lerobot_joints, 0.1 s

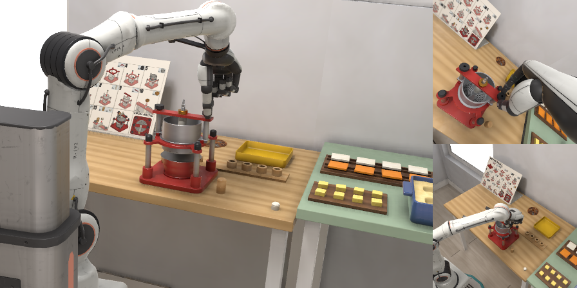R joints 33 -3 88 0 76 -58, 553 -212 222, 0 0 -100, 100 0 0, 10, tips 20 43 177, 23 86 179, 10 63 99, -14 59 88, -31 58 79. Torso joints 285. Base. Camera -944 -441 596, 95 13 -30, 16 -98 8
{"j1.pos": 32.8, "j2.pos": -2.6, "j3.pos": 87.8, "j4.pos": -0.2, "j5.pos": 75.7, "j6.pos": -58.0, "grip.pos": 7, "thumb_x.pos": 19.7, "thumb_y.pos": 43.3, "thumb_z.pos": 177.0, "index_x.pos": 22.8, "index_y.pos": 86.1, "index_z.pos": 178.5, "middle_x.pos": 9.6, "middle_y.pos": 63.1, "middle_z.pos": 99.1, "ring_x.pos": -13.9, "ring_y.pos": 59.2, "ring_z.pos": 87.6, "little_x.pos": -31.0, "little_y.pos": 57.9, "little_z.pos": 79.2, "t1.pos": 284.6, "forward.pos": 0.0, "left.pos": 0.0, "turn_left.pos": 0.0}

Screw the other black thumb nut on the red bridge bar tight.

{"j1.pos": 32.8, "j2.pos": -2.7, "j3.pos": 87.8, "j4.pos": -0.3, "j5.pos": 75.7, "j6.pos": -57.9, "grip.pos": 11, "thumb_x.pos": 21.0, "thumb_y.pos": 39.2, "thumb_z.pos": 176.0, "index_x.pos": 22.3, "index_y.pos": 90.7, "index_z.pos": 177.5, "middle_x.pos": 9.6, "middle_y.pos": 63.0, "middle_z.pos": 99.2, "ring_x.pos": -14.0, "ring_y.pos": 59.1, "ring_z.pos": 87.8, "little_x.pos": -30.5, "little_y.pos": 57.9, "little_z.pos": 79.0, "t1.pos": 284.6, "forward.pos": 0.0, "left.pos": 0.0, "turn_left.pos": 0.0}
